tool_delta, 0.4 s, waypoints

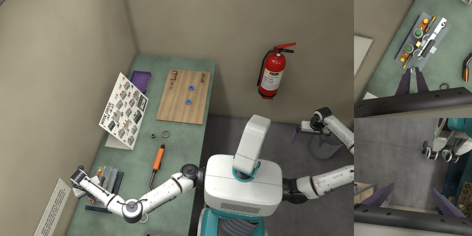R 598 1382 775, 0 100 0, -98 0 18, 128. L -540 1458 531, 0 100 0, 86 0 51, 18. Base. Camera 1600, -6 82 57, 100 7 0

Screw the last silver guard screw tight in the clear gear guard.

R500500500 L500499501500500500482 B500500500
